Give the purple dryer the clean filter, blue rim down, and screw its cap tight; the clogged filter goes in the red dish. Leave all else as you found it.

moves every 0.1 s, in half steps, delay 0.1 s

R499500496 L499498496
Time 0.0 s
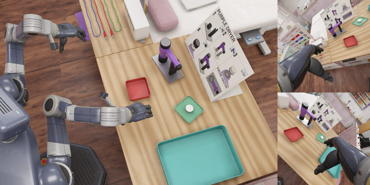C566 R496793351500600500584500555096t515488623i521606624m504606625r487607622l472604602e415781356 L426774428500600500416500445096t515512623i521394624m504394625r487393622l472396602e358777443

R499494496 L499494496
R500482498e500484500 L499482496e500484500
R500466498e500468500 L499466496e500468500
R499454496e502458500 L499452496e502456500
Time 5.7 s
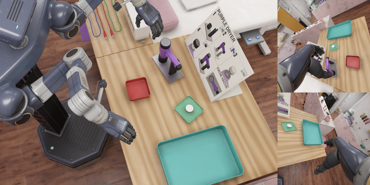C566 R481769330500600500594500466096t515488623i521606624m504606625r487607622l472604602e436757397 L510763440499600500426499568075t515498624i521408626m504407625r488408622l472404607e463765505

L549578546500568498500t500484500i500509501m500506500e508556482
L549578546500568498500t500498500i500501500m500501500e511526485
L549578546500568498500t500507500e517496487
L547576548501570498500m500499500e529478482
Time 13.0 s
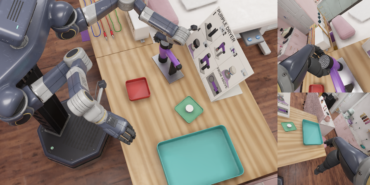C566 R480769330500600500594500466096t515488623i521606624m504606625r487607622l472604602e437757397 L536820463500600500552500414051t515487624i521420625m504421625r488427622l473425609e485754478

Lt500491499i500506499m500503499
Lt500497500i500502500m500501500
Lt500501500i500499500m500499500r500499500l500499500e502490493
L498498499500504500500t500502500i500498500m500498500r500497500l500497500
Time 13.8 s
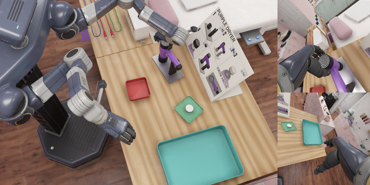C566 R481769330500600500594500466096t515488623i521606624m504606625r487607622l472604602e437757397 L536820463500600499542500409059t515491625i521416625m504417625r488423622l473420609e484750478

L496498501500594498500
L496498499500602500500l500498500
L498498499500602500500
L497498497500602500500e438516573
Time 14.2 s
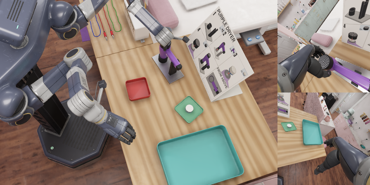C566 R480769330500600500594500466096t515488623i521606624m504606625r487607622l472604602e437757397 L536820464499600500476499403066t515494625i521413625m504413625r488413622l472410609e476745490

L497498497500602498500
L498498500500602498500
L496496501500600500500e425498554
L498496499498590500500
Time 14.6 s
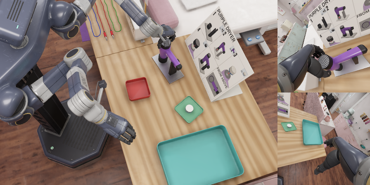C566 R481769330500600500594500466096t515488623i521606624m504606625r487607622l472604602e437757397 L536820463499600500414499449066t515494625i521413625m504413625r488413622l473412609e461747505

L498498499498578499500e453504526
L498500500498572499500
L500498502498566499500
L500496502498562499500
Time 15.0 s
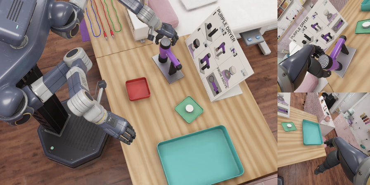C566 R481769330500600500594500466096t515488623i521606624m504606625r487607622l472604602e437757397 L535820463499600501400499510066t515494625i521413625m504413625r488413622l473412609e449747512

L498498500500562500500e494546508
L498500499500566500500e506550500
L498498499500568500500
L498498499500572500500
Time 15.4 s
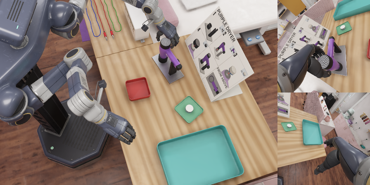C566 R481769330500600500594500466096t515488623i521606624m504606625r487607622l472604602e437757397 L536820463499600500413499549066t515494625i521413625m504413625r488413622l473412609e447756514

L498498499500584500500e544544477
L498500499500598500500
L498500499501604498500e583516446
L498500499501604498500
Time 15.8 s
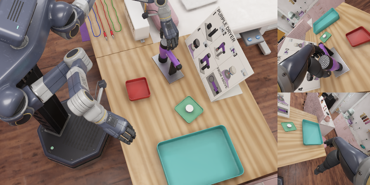C566 R481768330500600500594500465096t515488623i521606624m504606625r487607622l472604602e437757397 L536820464499600500456499590066t515494625i521413625m504412625r488413622l473412609e456767509

L498498499502604500500
L498498499502600501500e590480407
L498496499502582501500
L496496499502560500500
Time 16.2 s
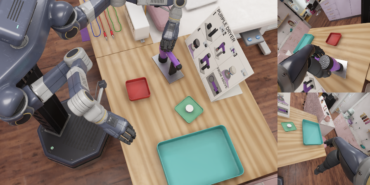C566 R481769330500600500594500466096t515488623i521606624m504606625r487607622l472604602e437757397 L536820463501600499532500595066t515494625i521413625m504412625r488413622l473412609e475765493

L496498501502532500500
hold
L496498501
hold
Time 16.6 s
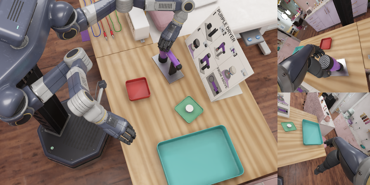C566 R481769329500600500594500466096t515488623i521606624m504606625r487607622l472604602e437757397 L536820463500600499564501577066t515494625i521413625m504412625r488413622l473412609e481764485

Lt500496500i500504500m500504500r500504500l500502500
Lt500495500i500505500m500505500r500505500
Li500505500m500505500r500505500l500501499
Lt500496500i500505500m500505500r500505500l499498499
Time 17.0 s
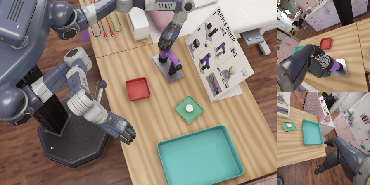C566 R481769330500600500594500466096t515488623i521606624m504606625r487607622l472604602e437757397 L536820463500600500564500577062t515492625i521415625m504415625r488415622l473415610e481764485

Lt500496500l499497498
L496498499500498500500t499500500i500501500m501500500r500505500l499499498
L496498499500494500500t500490499i500505500m500501500l499504498
L496498499500474500500t501480497i500510499m500504499
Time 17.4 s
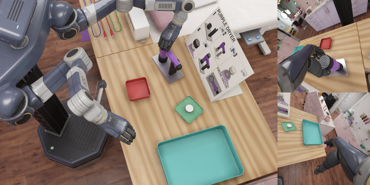C566 R481769330500600500594500466096t515488623i521606624m504606625r487607622l472604602e437757397 L536820463500600500564500577054t515489625i521419625m504420625r488421622l473417611e481764485

L496498499502450500500t502477497i500512499m500505499
L496498499502426500500t502482498i499511499e443510568
L496498499500406498500t502484498m500506499r500503500l500503500
L496498499500398498500t502488499i499510499m500505500e411508580
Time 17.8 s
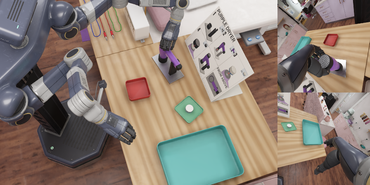C566 R481769330500600500594500466096t515488623i521606624m504606625r487607622l472604602e437757397 L536820464500600501533499594051t515485624i521419626m504420625r488423622l472421609e473766495

L498498499500396498500t502491499i500508499m500504500
L498498499500398500500t502493499i500507499e422490553
L498498499498400500500t501495500i500505500m500502500e436468539
L498498499500412498500e452442529
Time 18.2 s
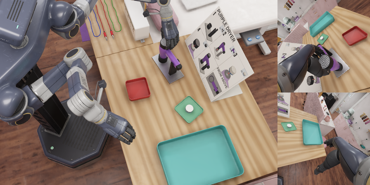C566 R480768330500600500594500465096t515488623i521606624m504606625r487607622l472604602e437757397 L536820463499600501457499590051t515487624i521420625m504421625r488426622l472424609e454766510

L496498499501426498500
L496498499500432500500e493422498
L498498499500436500500t501494499
L498498499500440500500
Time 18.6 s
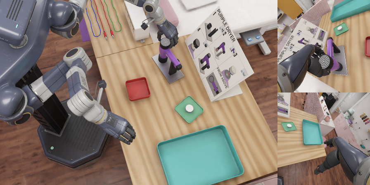C566 R480769330500600500594500466096t515488623i521606624m504606625r487607622l472604602e437757397 L536820463499600500414499550052t515488625i521420626m504421626r488426622l472424609e447751513

L498500499500440500500e520460481
L495500497500436500500e517506494
L497498497500426500500e525550500
L498498499500418500500e541554490
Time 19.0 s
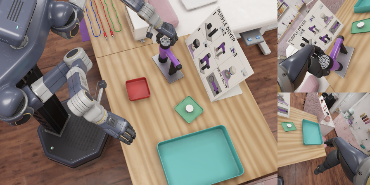C566 R481769330500600500594500465096t515488623i521606624m504606625r487607622l472604602e437757397 L536820463499600500400499507052t515488624i521420626m504421626r488426622l472424609e450742510

L500498500500408500500
L500498498500400502500t502494500i499504499e578512449
L497498497500396502500
L495498497500394502500e579504430
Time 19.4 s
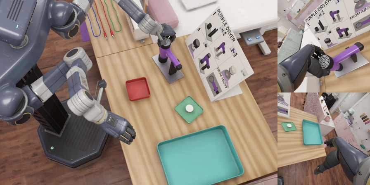C566 R481769330500600500594500466096t515488623i521606624m504606625r487607622l472604602e437757397 L536820464500600499418500443052t515488624i521420626m504421626r488426622l472424609e462749505

L495498497500394502500t502493500i500505500e574504426
L498496499500394502500
L495498497500394502500e556520428
L493500498500396502500e549492424
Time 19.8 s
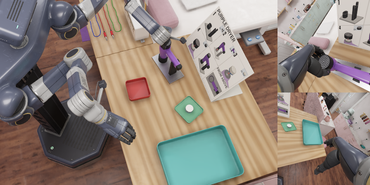C566 R481769330500600500594500466096t515488623i521606624m504606625r487607622l472604602e437757397 L536820464501600499483500401052t515488625i521420625m504421626r488426622l472424609e477752490

L495498497500414502500e537480433
L495498497499436502500e526484448
L495498497499462502500
Lt502494499
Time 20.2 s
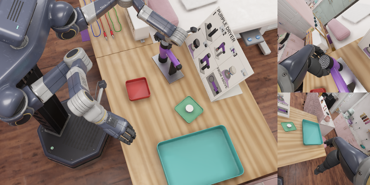C566 R481769329500600500594500465096t515488623i521606624m504606625r487607622l472604602e437757397 L536820463500600500546500411052t515488625i521420626m504421626r488426622l472424609e484749478

L496498499500498500500m501502499
hold
Lt501495500i499504500
Lt500498500i500502500m500501500
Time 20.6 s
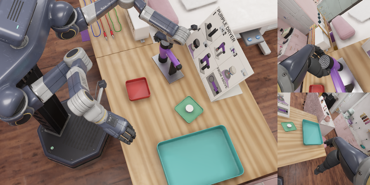C566 R481769330500600500594500466096t515488623i521606624m504606625r487607622l472604602e437757397 L536820463500600500551500414052t516488624i521420626m504421625r488426622l472424609e485749476

Lt500501500i500499500m499499500l500499500
L498498499500502500500t500502500i500498500m499498500r500498500l500498500
L498498499500506500500t500503500i500497500m500496500r500496500l500496500
L498498499500524500500t500504500i500496500m500495500r500495500l500495500e495488505
L498498499500546500500t500505500i500495500m500494500r500488500l500488500
L496498499500572500500t499503500l500491500
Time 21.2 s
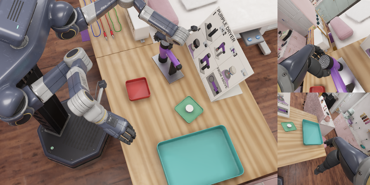C566 R481769330500600500594500466096t515488623i521606624m504606625r487607622l472604602e437757397 L536820463500600500544500410060t516491624i521416626m504417625r488423622l472420609e484748477

L496498499498596500500e465488556
L496498499498606500500l500499500e453504574
L496498499500606498500l500499500e440518583
L498498499500606498500t500499500
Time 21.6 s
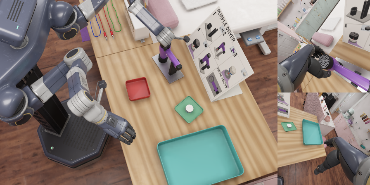C566 R481769330500600500594500466096t515488623i521606624m504606625r487607622l472604602e437757397 L536820463499600500478499402066t515494624i521413626m504413625r488413622l472411609e477745489

L500498498500606500500
L498496499500608500500e420494566
L496498499498606499500
L496498499498594499500e431502544
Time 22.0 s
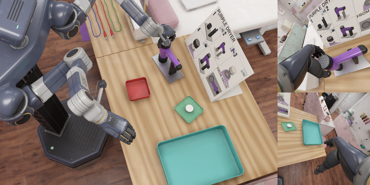C566 R481769330500600500594500466096t515488623i521606624m504606625r487607622l472604602e437757397 L536820463499600500420499441066t515494624i521413626m504413625r488413622l472410609e461746505

L498498499498578499500
L500498500498568500500
L500500500498564500500
L500500500500564498500
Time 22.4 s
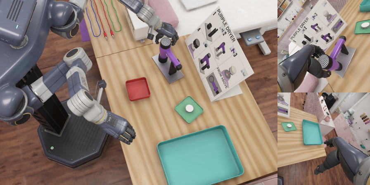C566 R480769330500600500594500466096t515488623i521606624m504606625r487607622l472604602e437757397 L535820463499600500400499504066t515494624i521413626m504413625r488413622l472410609e449747512

L498498500500566498500e494546508
L496498501500568500500
L498498500500574500500e519562493
L498498499500580500500
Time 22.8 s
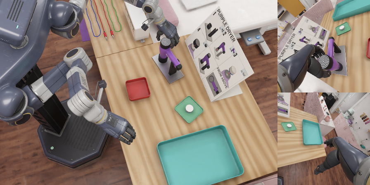C566 R481769330500600500594500466096t515488623i521606624m504606625r487607622l472604602e437757397 L536820463499600500417499557066t515494624i521413626m504413625r488413622l472410609e447757514

L498498499500588498500e549540473
L498500499501600498500
L498498499502606500500
L497498497500608500500e598494424
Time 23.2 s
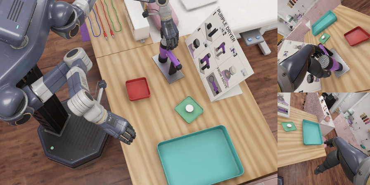C566 R481769330500600500594500466096t515488623i521606624m504606625r487607622l472604602e437757397 L536820464500600500461500592066t515494624i521413626m504413625r488413622l472410609e457767508

L497498497500594500500
L498496499502572500500
L496498501502544500500
L496496501502518500500
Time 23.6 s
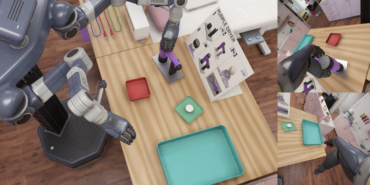C566 R481769329500600500594500466096t515488623i521606624m504606625r487607622l472604602e437757397 L536820463500600499538501592066t515494624i521413626m504413625r488412622l472410609e474766494

hold
hold
L498498499502500500500
hold
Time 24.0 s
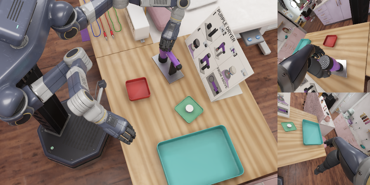C566 R480769330500600500594500466096t515488623i521606624m504606625r487607622l472604602e437757397 L536819463500600499546501589066t515494624i521413626m504413625r488412622l472410609e476765492

hold
L498500499
hold
hold
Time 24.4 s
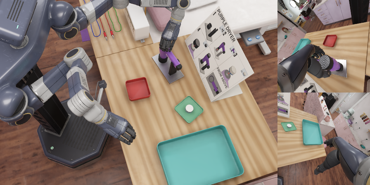C566 R481769330500600500594500466096t515488623i521606624m504606625r487607622l472604602e437757397 L536820463500600500546500589066t515494624i521413626m504413625r488412622l472410609e476765491

Lt500499500m500501500r500501500
Lt500494500i500508500m500505500r500505500l500508500
Li500509500l500509500
Lt500495500i500504500m500505500r500505500l500503499
Lt500496500m500505500r500505500l500502500
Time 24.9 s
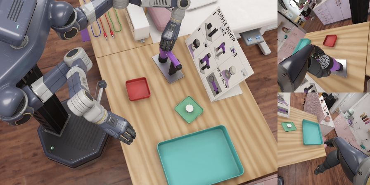C566 R481769330500600500594500466096t515488623i521606624m504606625r487607622l472604602e437757397 L536820463500600500546500589056t515489624i521419626m504417625r488416622l472418610e476765491

Lt500494500i500504500m500501500r500506500l500503500
Lt501482498i500511499m500503499
Lt502471494i500517497m501506498
Lt502473495
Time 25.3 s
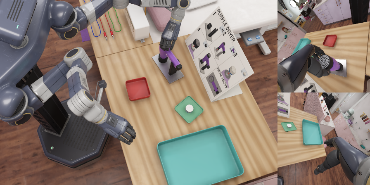C566 R481769330500600500594500466096t515488623i521606624m504606625r487607622l472604602e437757397 L536820463500600500546500589052t515486624i521420626m504420625r488423622l472421609e476765491

L497496497500484500500t501475495m500508499r500503500l500503500
L497496497500460500500t501480497i499514498m500507499e471502534
L496498499500432500500t501482497i498512498m500506499
L496498499500408500500t501485498i499510499m500504499e421508571
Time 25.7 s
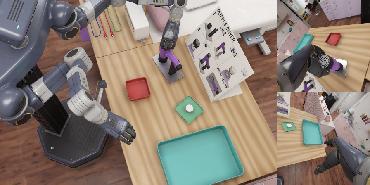C566 R481769330500600500594500466096t515488623i521606624m504606625r487607622l472604602e437757397 L536820463500600501526499597051t515486624i522420625m504420625r488426622l472424609e473765495

L498496499500396500500t501487499i499509499m500504500
L498496499500392500500t501489499i499508499e412490559
L498496499500398498500m501503500e427470545
L498496499500412498500t501489499e450448529
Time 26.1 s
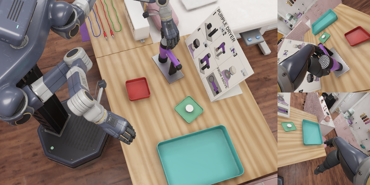C566 R480769330500600500594500466096t515488623i521606624m504606625r487607622l472604602e437757397 L536820463499600501451499587052t515487624i521420625m503420625r488426622l472424609e455765509

L498498499500420498500
L498498499500428500500e491418498
L498498499500434500500
L498498499500438500500e514432480
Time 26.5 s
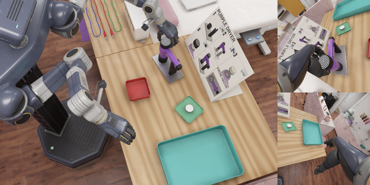C566 R480769330500600500594500466096t515488623i521606624m504606625r487607622l472604602e437757397 L536820463499600501414499551052t515487624i521420625m504420625r488426622l472424609e448751513

L496498499500438500500e515472486
L496498499500434500500e519512493
L498498499500430500500e526536496
L500498500500426498500
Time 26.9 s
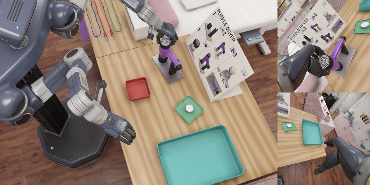C566 R481769330500600500594500465096t515488623i521606624m504606625r487607622l472604602e437757397 L536820463499600501400499499052t515487624i521420625m504420625r488426622l472424609e450743510

L500498498500412500500t503489499m500503499
L498498499500396500500e579504447
L498498499500390500500
L498496499500390500500e583514428
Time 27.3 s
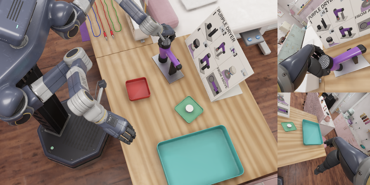C566 R481769330500600500594500466096t515488623i521606624m504606625r487607622l472604602e437757397 L536819464500600499424500435052t516487625i521420625m504420625r488426622l472424609e462747504

L498498499500390502500t501487499
L498498499500390502500e568530425
L495498497500390502500e556514426
L493498498500396502500e548486422
